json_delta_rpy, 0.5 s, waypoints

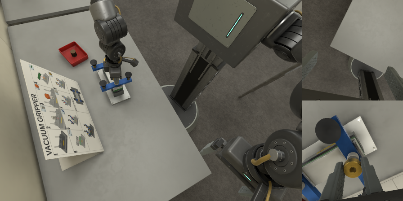R 475 -174 161, 0 0 -100, 54 84 0, 27. L 533 342 434, 0 0 -100, 0 -100 0, 110. Base. Camera 714 206 840, -38 -25 -89, -73 67 12

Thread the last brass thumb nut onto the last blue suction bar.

{"right": {"position": {"x": 0.3, "y": -0.1, "z": -10.7}, "rotation": {"roll": 0.3, "pitch": -0.3, "yaw": 0.4}, "grip": 0.16}, "left": {"position": {"x": -0.1, "y": -0.1, "z": 0.1}}}
